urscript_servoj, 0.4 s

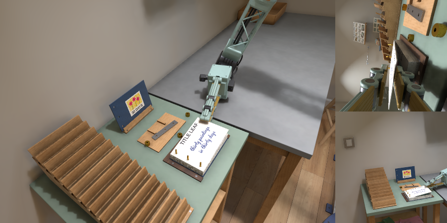R joints 23 74 85 64 91 111, 804 5 56, -3 99 -14, -3 -14 -99, 15. Torso joints 163. Base. Camera 664 544 574, 36 -66 -66, -90 -42 -7
servoj([0.3981, 1.2930, 1.4762, 1.1218, 1.5887, 1.9421])
rq_move(233)
set_torso([0.163])
set_base([0.000, 0.000, 0.0000])

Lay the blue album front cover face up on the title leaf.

servoj([0.4276, 1.2740, 1.4061, 1.1119, 1.6213, 1.8462])
set_base([0.000, 0.000, -0.0001])
